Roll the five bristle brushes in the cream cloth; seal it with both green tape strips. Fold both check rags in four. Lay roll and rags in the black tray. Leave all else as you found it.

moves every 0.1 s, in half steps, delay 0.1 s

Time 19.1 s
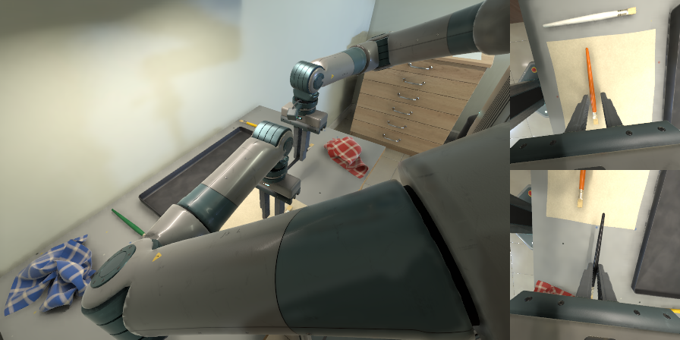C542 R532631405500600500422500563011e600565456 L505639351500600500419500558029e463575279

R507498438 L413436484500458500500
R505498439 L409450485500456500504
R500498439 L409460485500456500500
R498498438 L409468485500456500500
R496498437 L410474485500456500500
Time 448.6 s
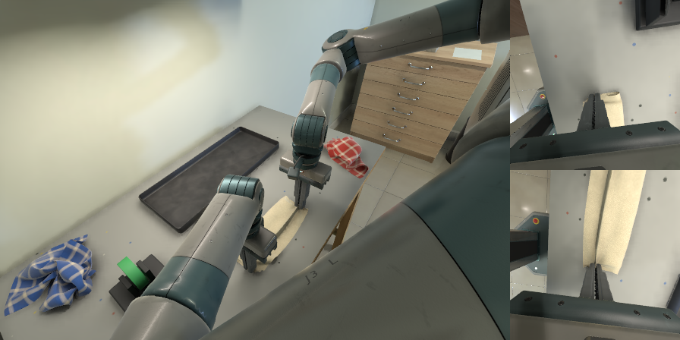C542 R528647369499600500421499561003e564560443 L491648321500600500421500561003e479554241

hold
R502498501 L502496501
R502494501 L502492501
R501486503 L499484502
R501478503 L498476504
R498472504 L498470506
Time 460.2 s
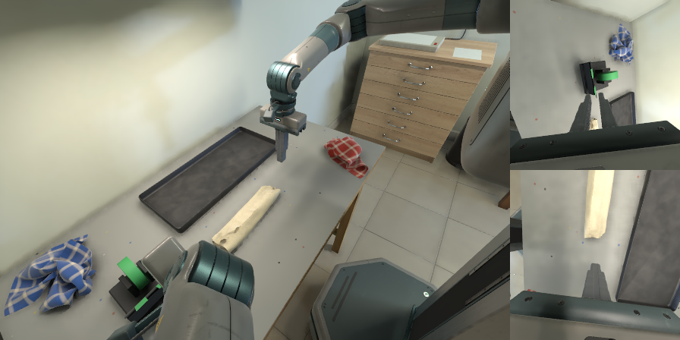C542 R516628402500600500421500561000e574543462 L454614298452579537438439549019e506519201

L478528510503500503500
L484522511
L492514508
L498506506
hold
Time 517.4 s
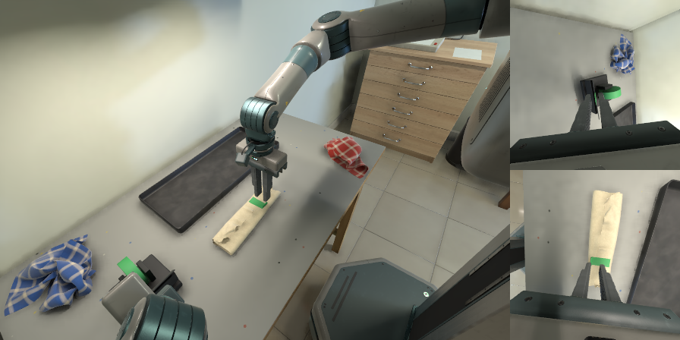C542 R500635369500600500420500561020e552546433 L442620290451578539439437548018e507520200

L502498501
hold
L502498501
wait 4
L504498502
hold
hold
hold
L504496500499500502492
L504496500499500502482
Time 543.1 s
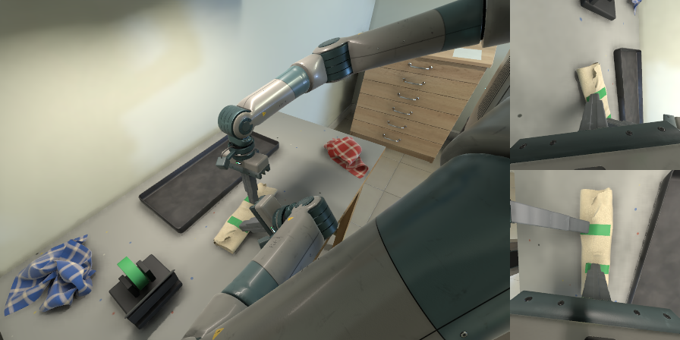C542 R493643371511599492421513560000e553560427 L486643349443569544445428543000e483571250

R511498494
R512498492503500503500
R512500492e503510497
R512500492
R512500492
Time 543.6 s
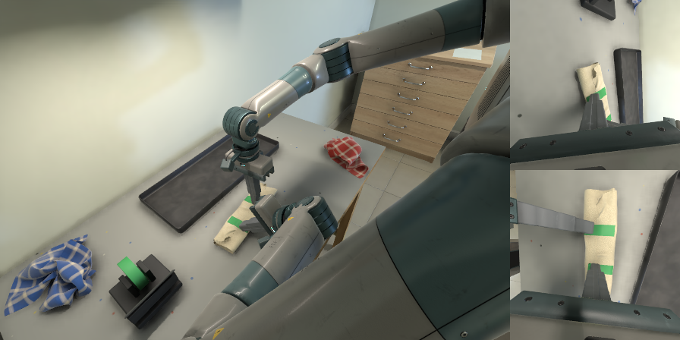C542 R495643370509599493421511561000e554560427 L486643349443569544445428543000e483571250

R512498492
R512498492
R514498493
R513500490
R512500492
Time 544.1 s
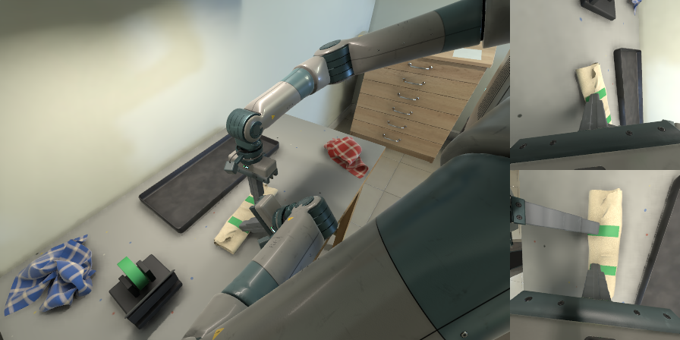C542 R498643368509599493421511561000e555562428 L486643349443569544445428543000e483571250

R512500492
hold
R508500497
R505500498
hold
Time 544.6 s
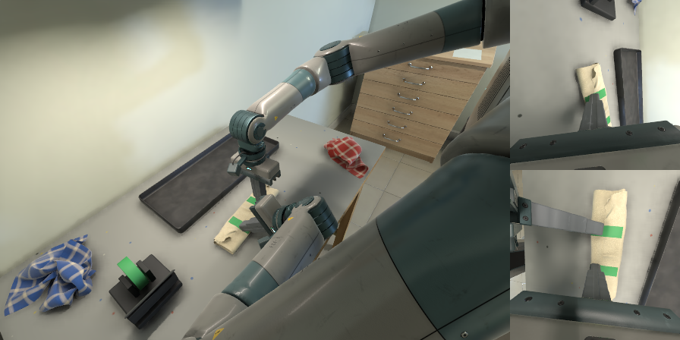C542 R499644367509599493421511561000e555562428 L486643349443569544445428543000e483571250

hold
hold
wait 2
R502498501501500503500
R502498501503500503500
R504500502504500506500
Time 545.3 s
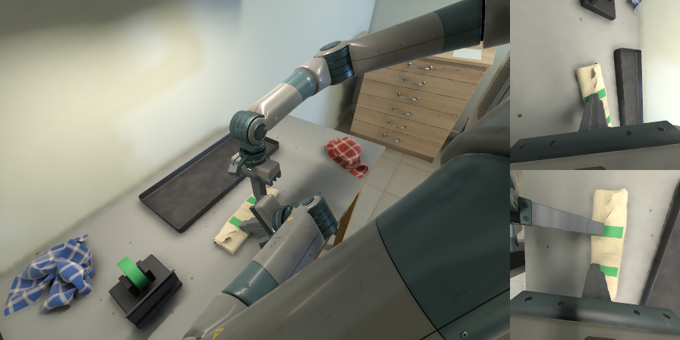C542 R499644367509599494421511561000e555562428 L486643349443569544445428543000e483571250

R504502500504500506500 L503500499
R504502500506500507500 L503502499
R502504501506500507500
R502504501506500507500 L502502501501500498500
R502504501505500509500
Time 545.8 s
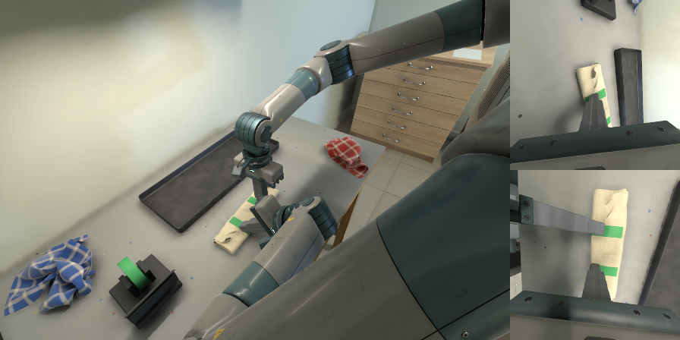C542 R499644367504600497421505561000e555562428 L486643349443569544445428542000e483571250

R502504501504500506500 L502502501
R502506501503500503500
hold
hold
hold
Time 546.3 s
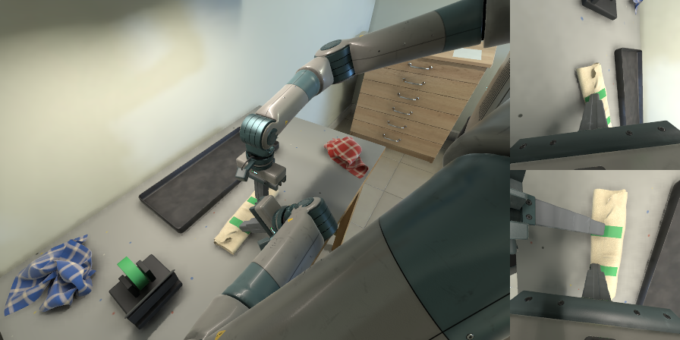C542 R499645367500600500421500561000e555562429 L486643349443569544445428542000e483571250

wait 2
R502502501 L503498499
R501496503 L503494499
R502486505 L505488498498500499500
R503478508499500502514 L505478498496500498500
R504470511499500502508 L508472497495500496500
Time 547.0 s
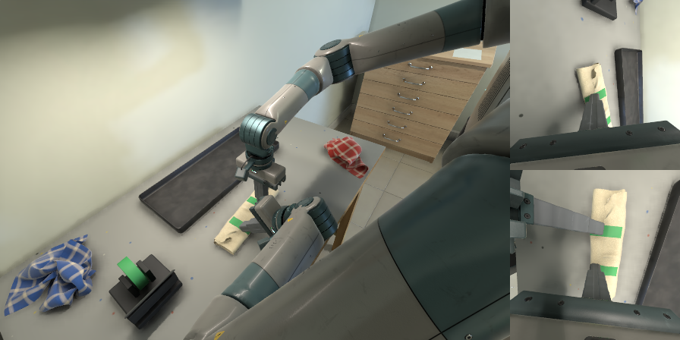C542 R499644367500600500421500561000e555562429 L486643348443570544444428542000e483571249

R505468513500500500512 L509470495494500493500
R506466516 L511470496494500493500
R505468518500500500518 L511472494492500492500
R505470518 L511474494493500491500
R507474518 L509474493491500490500
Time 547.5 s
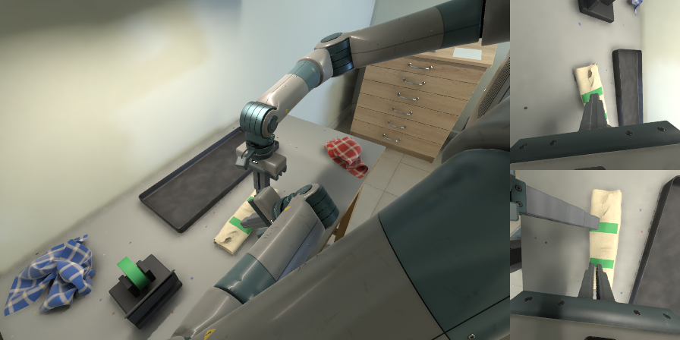C542 R500638370500600500421500561018e556558433 L487637347447574541441433545000e481568249

R509478515 L509478495
R506484511 L508484497494500493500
hold
R503496503500500500505
hold
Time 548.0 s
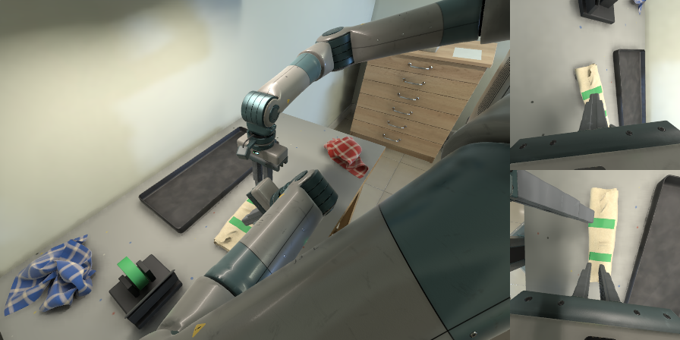C542 R500634373500600500421500561018e557556436 L489633346451579538437439548000e479564250

hold
R502498501500500500497
hold
hold
R503498499
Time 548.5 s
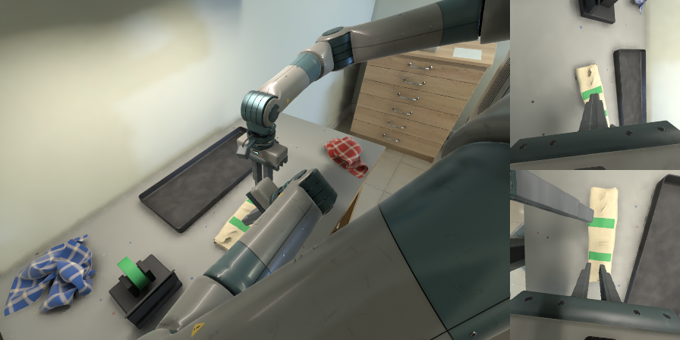C542 R500634373500600500421500561020e557556436 L489633346452579537437439548000e479564250

hold
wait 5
B499497500
B496488500
R504498502 B493474500
B489460500
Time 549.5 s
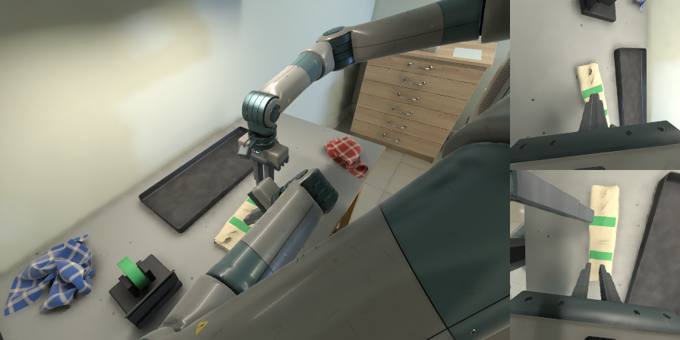C542 R502634374500600500421500561020e558556437 L491634348452579538437439548000e481564251

B486449499
B483442499
R503498499 B482439499
B482439499
B483442499
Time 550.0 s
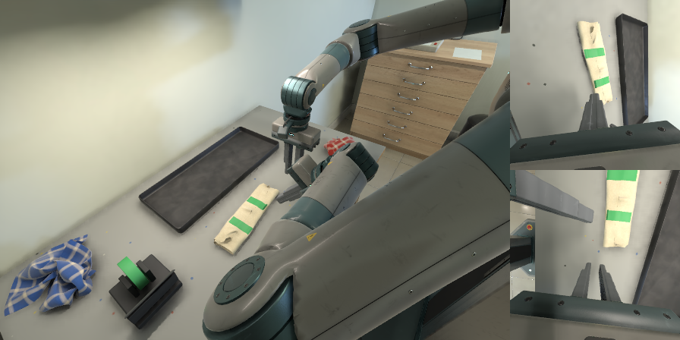C542 R527634392500600499421500561020e580556454 L515633366452579537438439548000e502564268

B486449500
B489459500
B492471499
B495485499
hold
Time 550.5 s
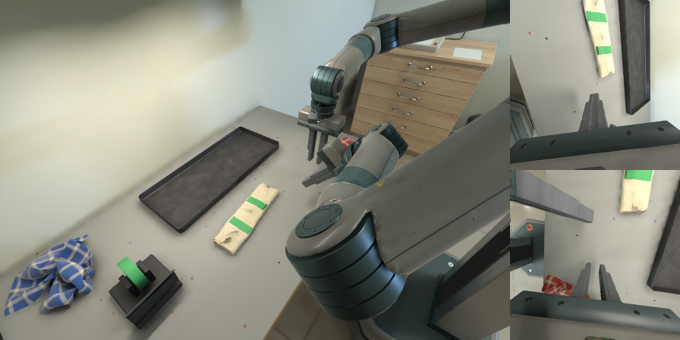C542 R545634406500600499421500561020e600556468 L533633380451579537438439549000e522564282

hold
hold
hold
hold
hold
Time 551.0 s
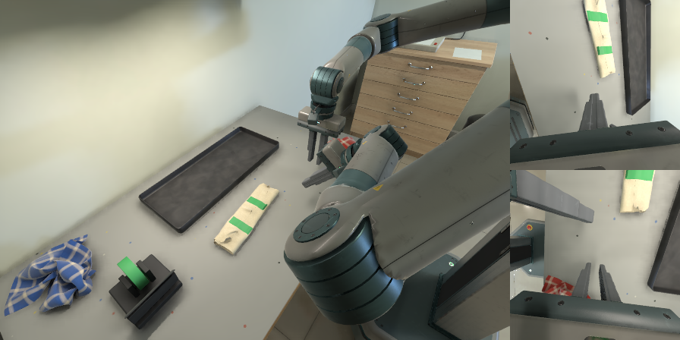C542 R544634405500600500421500561020e601556468 L533633379452579538437439548000e523564283

hold
hold
hold
hold
hold
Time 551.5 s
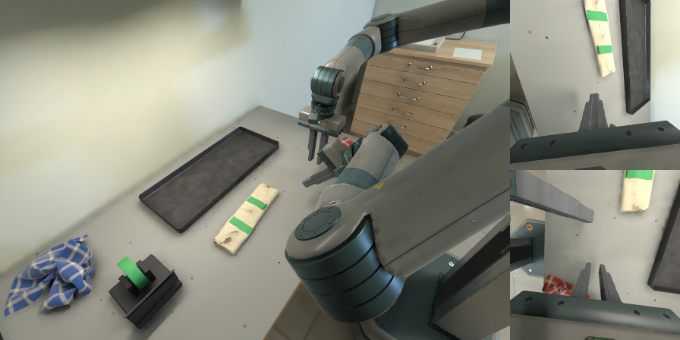C542 R545634406500600500421500561020e601556469 L533633379452579538437439548000e523564283

R505496504498498499500 L507496503496504498500
R507492509498498499504 L511496505493508497514
R510486517495494496500 L520494509485514494507
R513482525494492493500 L529494513480520491494
R515480530492490492500 L539492515474526489500
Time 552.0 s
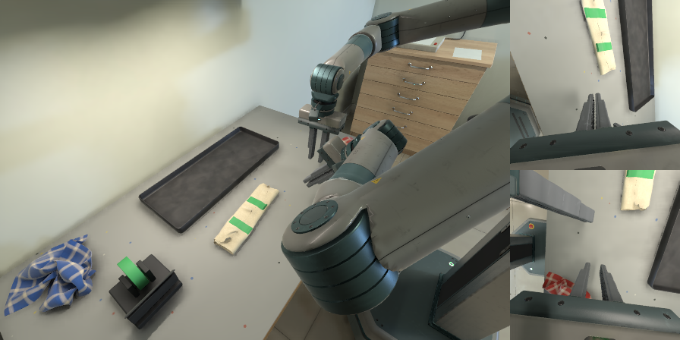C542 R546633408501600498420502559024e602555470 L535633380456582536439443555004e522563284

R519480532492490492500 L545494517472530488505
R521482533492490492500 L548494516472532488500
R521482533491488492503 L551496518475532487500
R520484535491488492500 L553496518475534487500
R520484535491488492497 L555496519476534490505
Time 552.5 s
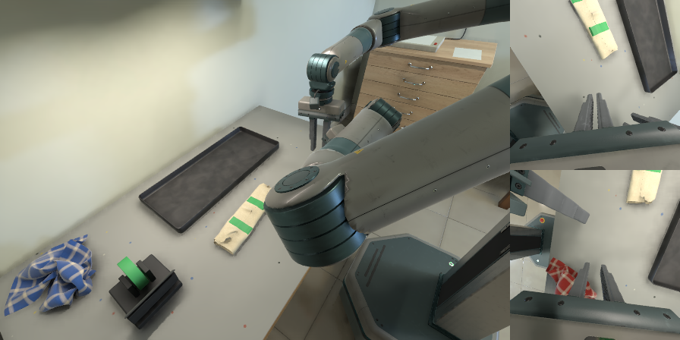C542 R549629415508599492415511552027e606553476 L544632384471592527450461577009e517560295

R523486534492488492500 L555496519476536490500
R523488534492488492500 L557498518478536491500
R523490532492488492500 L559498519478536491500
R523492532492488492500 L563500521480536491505e490490579
R525492533492488494500 L563500521481536489500
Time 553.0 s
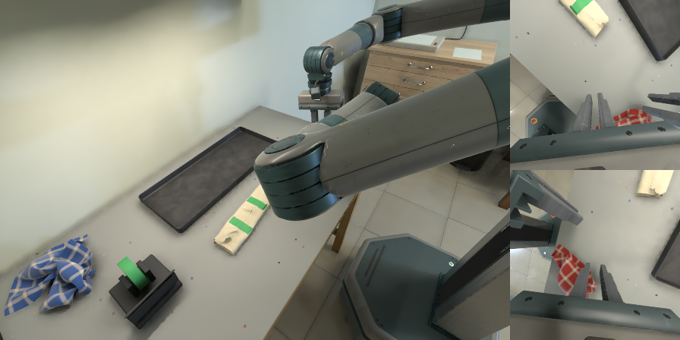C542 R553627422515598487412519544024e610552482 L556632388484597517471479593019e514558310

R525494533492488494504 L565500521481538489503
R527496533492488494500 L566502520482538490500
R526498531492486492500 L567502520482538490503
R525498533493486495500 L566502518484536491500
R524498530493488495500 L564500519486536492500
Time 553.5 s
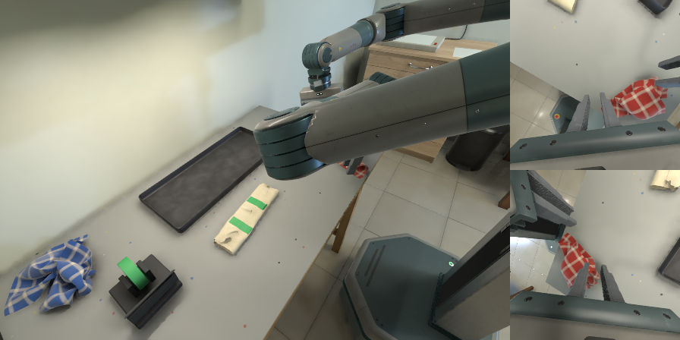C542 R558626429521596483409526534028e614552487 L570633393495600507497493600025e513557328

R520500524495492496500 L551500513489528495500
R517500516495494496500 L537502510491520496500
R510500507496496498503 L522500505
L510500502
R503498499500500500495
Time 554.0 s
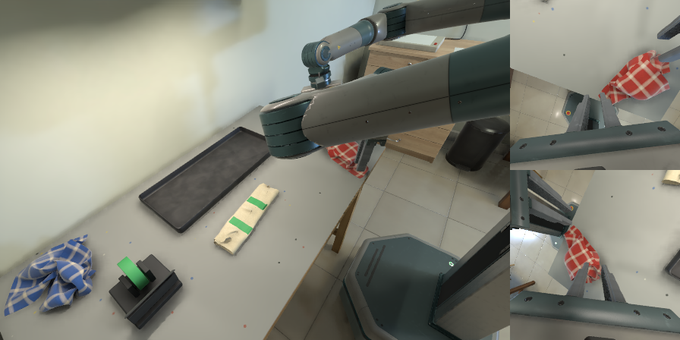C542 R561626434524595481408529527031e617552489 L578633396499600500514500599025e515557341

hold
hold
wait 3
L504502502
L506506502500502500500
L510516507
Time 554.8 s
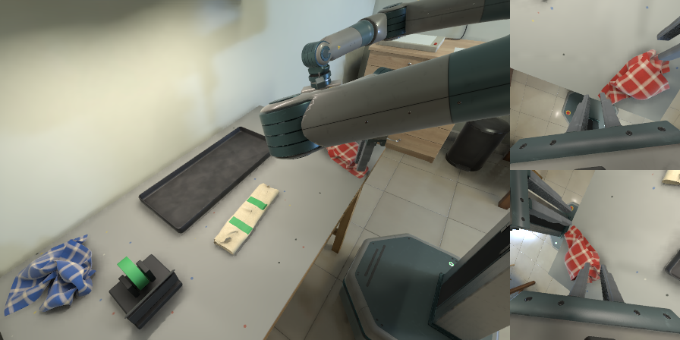C542 R561626433525595481408529527026e617552490 L578633396500600500514500599025e516558341

L513524510500500500503
L517530512500500500500
L516532513500500500495
L516534513
L515534511
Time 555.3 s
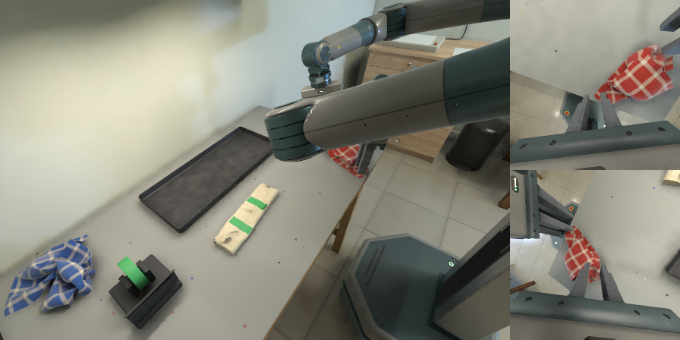C542 R561626433525595481408529527026e617552490 L581639399500600499515501599023e518561343

L512534512502500501500
L511532509
L508526508
L505518504
hold
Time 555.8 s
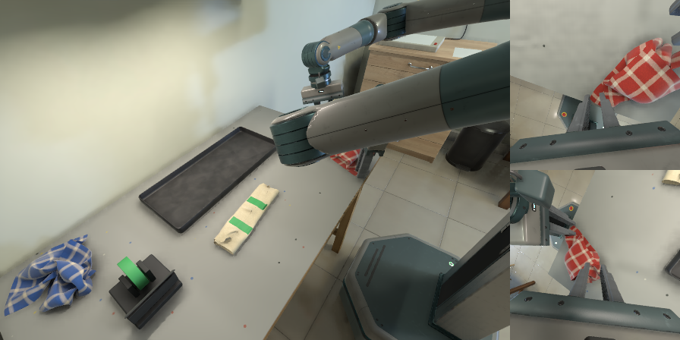C542 R561626433525595481408529527026e617552490 L583646401500600500515500599023e520567346

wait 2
L500500500
L500502500
L500504500
L503502499
L503500499500500500494
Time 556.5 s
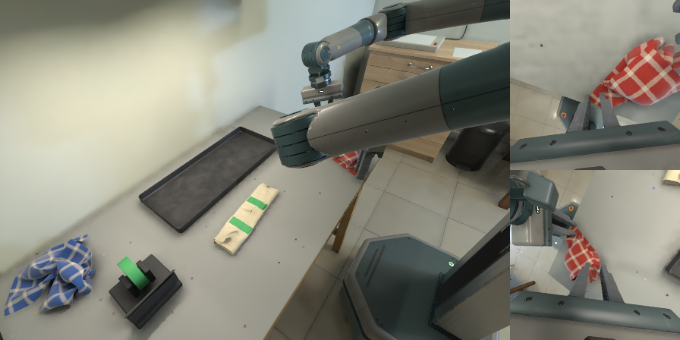C542 R561626433525595481408529527026e617552490 L583648401500600500515500599023e521567345

L503502499
L502502501500500500497
L503502503
L503502503500500500496
hold
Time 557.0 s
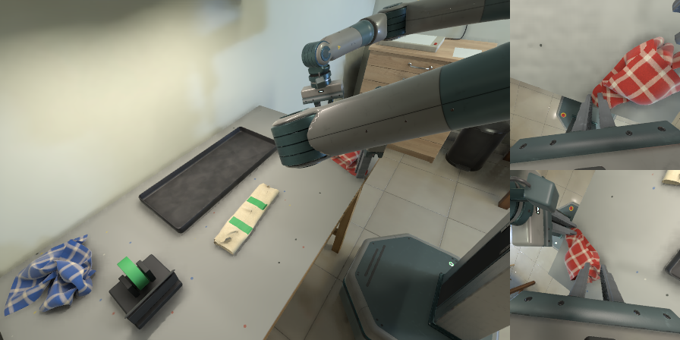C542 R561626433525595481408529527026e617552490 L583648401500600500515500599011e521567346

L503502503500500500497
hold
L503500503500500500497
L503502503
L503502503
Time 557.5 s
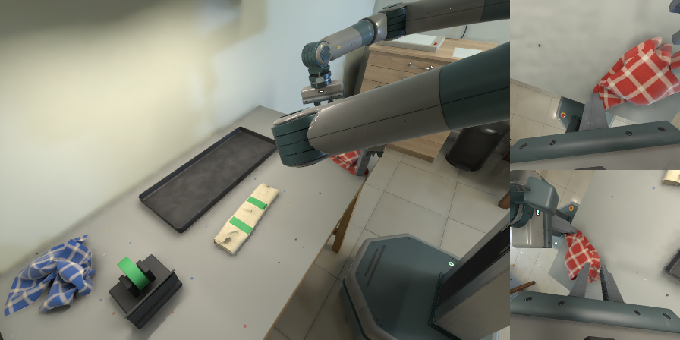C542 R561626433525595481408529527026e617552489 L583648402500600500515500599000e521567346

L502502505
hold
L503500503
hold
L504502502
hold
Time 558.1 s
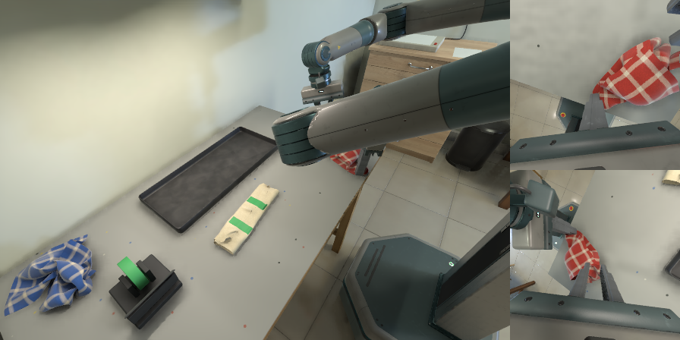C542 R561626433525595481408529527026e617552489 L583648403500600500515500599000e521567347

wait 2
R504498506499502502500 L502490501500498500500
R506496511498504506500 L500476500
R512492523493508510500 L497452501500494500500
R517488531489510515504 L496428500502490501500
R521486537486512518500 L490412502501484503500
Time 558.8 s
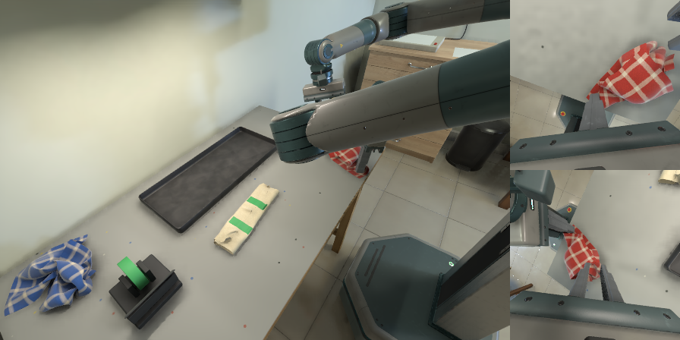C542 R562625436521595478408527529026e620552492 L583643403500600500513500599000e521566347

R523488538486514518500 L488406503501482503500
R524488536486514518500 L482406505501478503500
R524488534484514517500 L479406508502476501500
R525488533483514519500 L477408512504472502500
R527488529483514519500 L475408513503470503500
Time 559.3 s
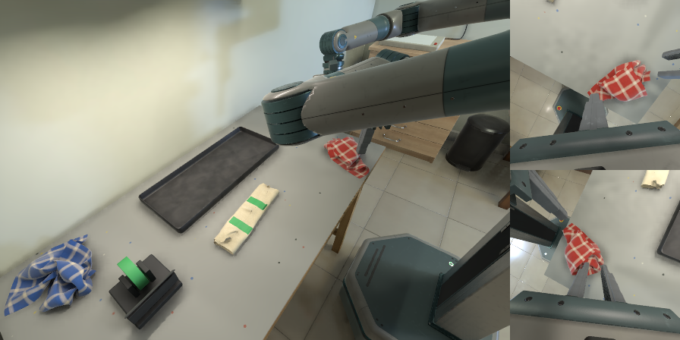C542 R566623444505594466409518536030e637554504 L579623404499600502497498600000e517556348

R525488528483514519500 L474408515505466504500
R526488526484512517500 L472408514505466504500
R526488524484512517500 L471408516505464504500
R527488523484512517500 L470410513504466502500
R527488523483512519500 L472408514504464502500
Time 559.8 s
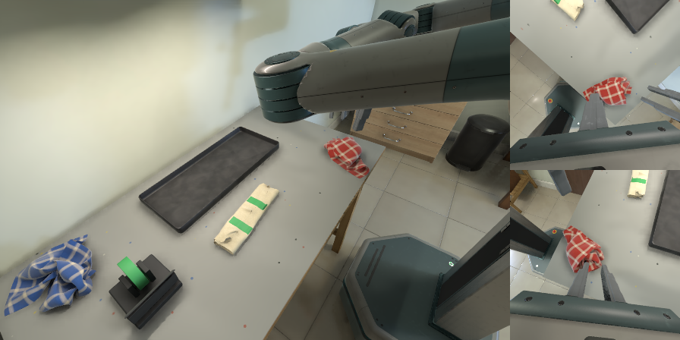C542 R572621450489589455411511543030e656557511 L573603408495600505472494596000e513543349

R529488523483512519505 L473408512504464502500
R528488521483512519500 L473408512506464502500e491424501
R529488519483512519497 L473408512506466502500e491406496
R528488516481512518500 L473406512506466502500e492402494
R528488516481512518500 L473406512504466500500e496414489
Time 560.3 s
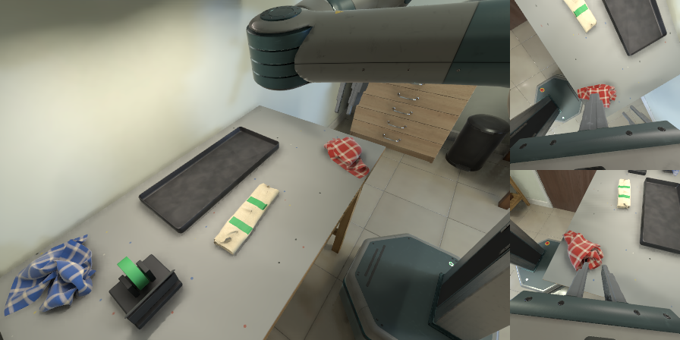C542 R577619456473580446414504551032e676560514 L566583411492599507448490585000e511528349

R530490517481512518500 L476406511504466500500e498430490
R530492517484512517500 L476410511504466500500
R528488516484512517500 L476408509506466502500e503430493
R528488512484512517505 L476416509506468502500e506412485
R523492508487510514500 L482432505504474502500e506424485
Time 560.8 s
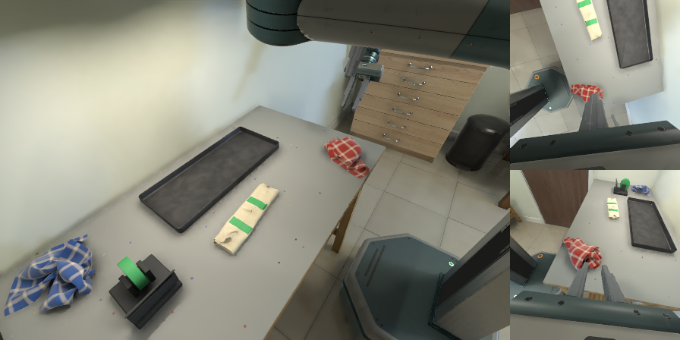C542 R583616460458568439418501558032e694561514 L561563414490599508428487568000e511511347

R515494504492506509500 L488450503502482501500
L494474499
R500496500
hold
R501498498500500500503
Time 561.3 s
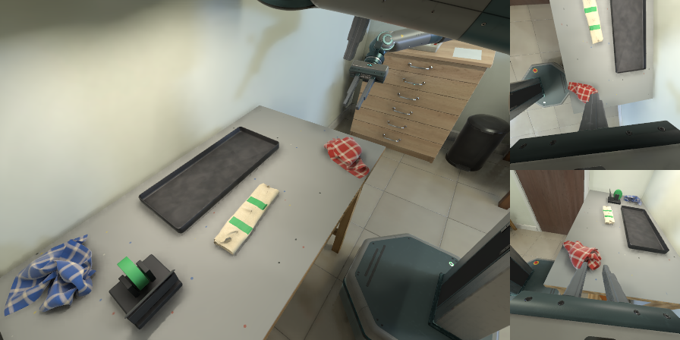C542 R586616461452562438420500561037e702562513 L558555415489599508421486560000e512500345

L502498496
R502498496500500500494
hold
hold
hold
hold
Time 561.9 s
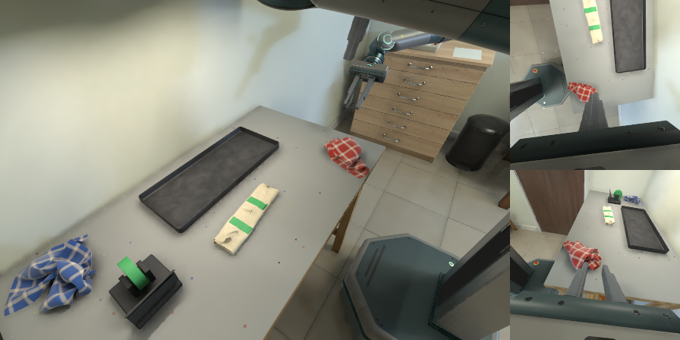C542 R586616461452562438420500561034e702562513 L558555415488599508421486560000e512500345

L502498496
hold
R500498496 L500498496
R498498495 L499498493
hold
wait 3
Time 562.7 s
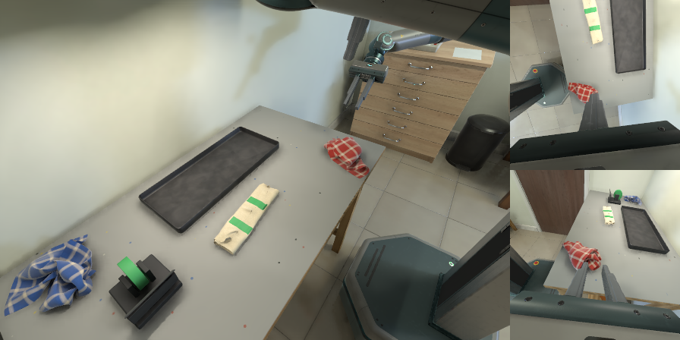C542 R586616461452562438420500561034e702562513 L558555414488599508422486560000e512500345

R502498490502502496500 L497504492503500497500
R500500480503506493503 L492510488504500495507
R501502463507510483500 L482520475508500491500
R498504449512516477495 L473528467512500488505
R498506438515520470500 L467536460515500485500
R497506436516522468493 L466540457516502483504
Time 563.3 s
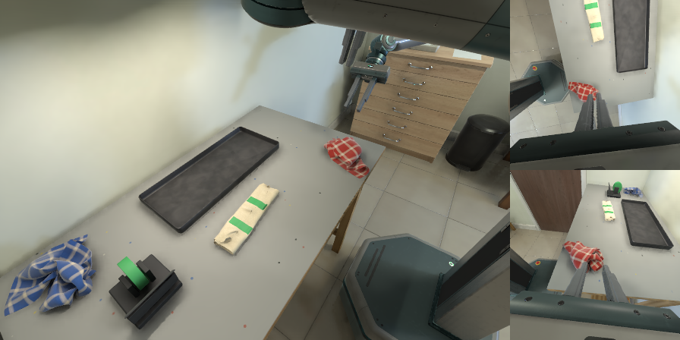C542 R586616456454568442424504565037e699560514 L556558412493599512421487560008e509505337

R498506434514524467500 L468542458517502481500
R499508436513526469500 L467544460519502482503
R497508436513526469500e405514494 L469544461519500482500
R497508436514528471500e396516488 L470544463519500482503
R497510436514528471500 L473544467517500481500
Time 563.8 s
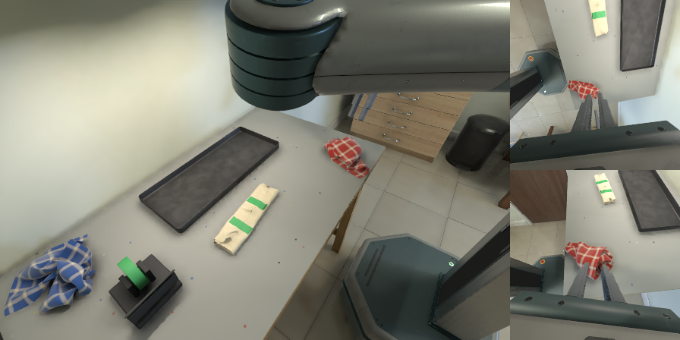C542 R585618442463583458439512578030e683562514 L549568403506597525420490559015e507519312

R497512436513530471497 L475548467517502481500
R497514436512530472507 L478548471519502482500
R499514436512532472500 L478548471519502482504
R499516436513532475500 L481546474519502482500
R497514440512534477500 L482546475517502481503
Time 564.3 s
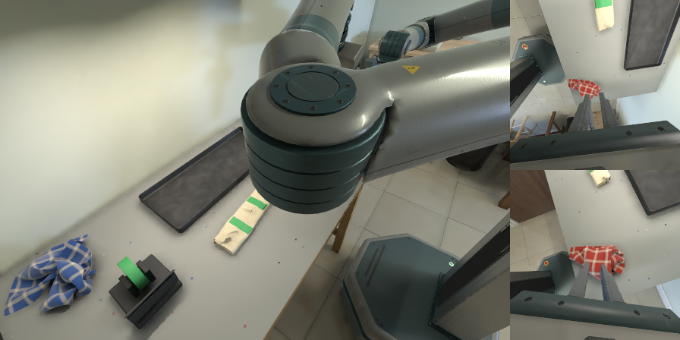C542 R585621429475593474460514591027e659567508 L543578396520591538419493559022e512530289

R497518440511536479500 L483546478517502481500
R497518442511536481500 L483548478517502481500
R497522440511536481503 L485548478519502482500
R499526443511536481500 L486548481519502482503e527516448
R499532441511536481497 L488546482519502482500
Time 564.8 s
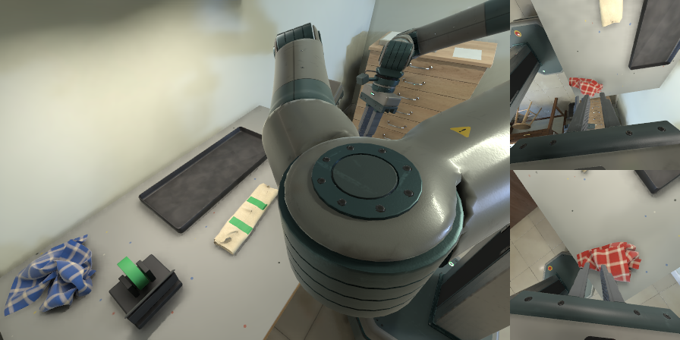C542 R584625415485598488488510599028e638574494 L539589391533581549420497560025e519536273

R499540443511536481494e431522429 L489546484519502482500
R498554445510534482500e441524431 L491548485518500484500
R499564452511530485500e449514441 L490544487515500485500
R500562465507522490500e465506461 L493534491512500488500
R501548483e480498481 L496522494508502491505
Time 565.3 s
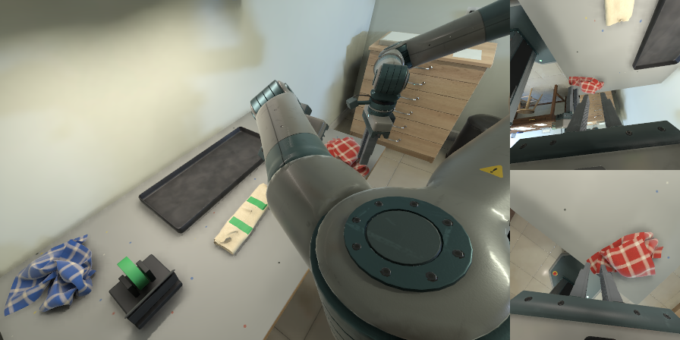C542 R583636403498600498515502599024e624580478 L536600387543569558420499560028e524540265

R502528496 L500512496
R502512501 L503504499503500499500
R503502499500500500500 L504498500500500500497
L504498500
L502498501500500500500
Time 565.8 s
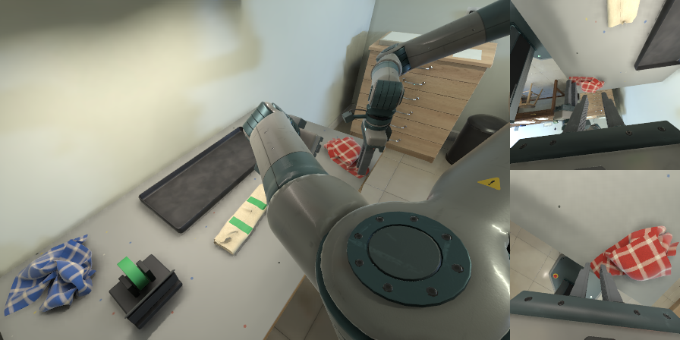C542 R583642401500600500520500598024e622580476 L535603386547564561421500561031e525542264

R502498501
hold
hold
hold
hold
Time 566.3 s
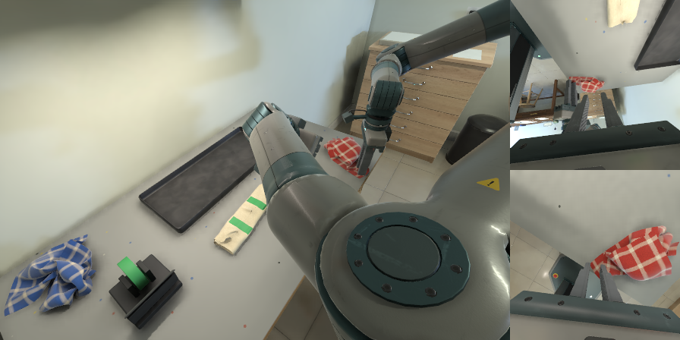C542 R583642401500600500520500598024e622580476 L535603386547564561421500561030e525542265

hold
hold
R504498502 L504498502
R503498503 L506498502
hold
hold
L504498502
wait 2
R504502502
R504504502
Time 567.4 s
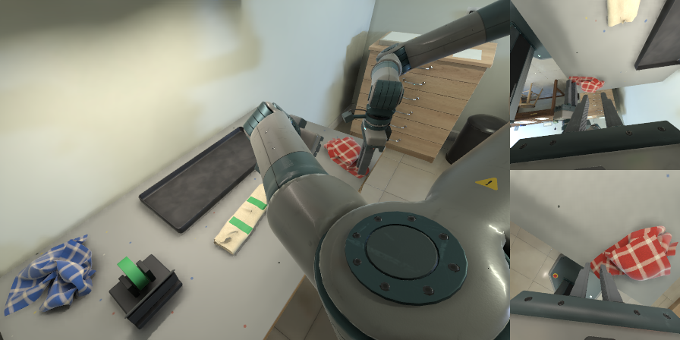C542 R583642401500600500520500598024e622580476 L535603387547564561421500561030e525542265

R504510502
R502512501499500502503
R504516502
R505516504500500500505
R504514506
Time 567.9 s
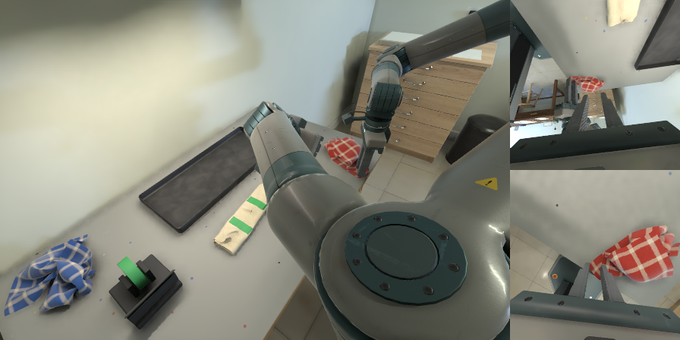C542 R583644401500600500520500598027e623581476 L535603387547564561421500561030e525542265

R503512508
R504506506
R504504506
hold
R504500502499500502504
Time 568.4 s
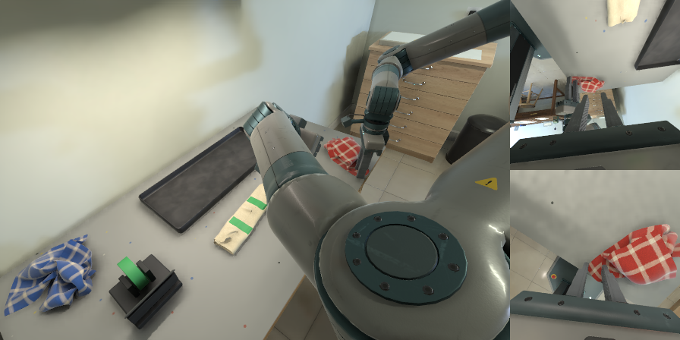C542 R583647403500600500520500598032e625582477 L535603387547564561421500561030e525542265

hold
hold
R502498501
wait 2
R502498501500500500503
R502498501500500500503
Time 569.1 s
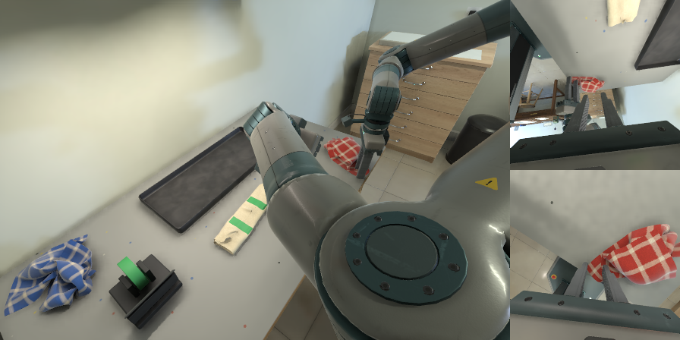C542 R583647403500600500520500598036e625582477 L535603387547564561421500561030e525542265

R502498501500500500494
hold
hold
R504496500
R505496498503500499497
R508496497
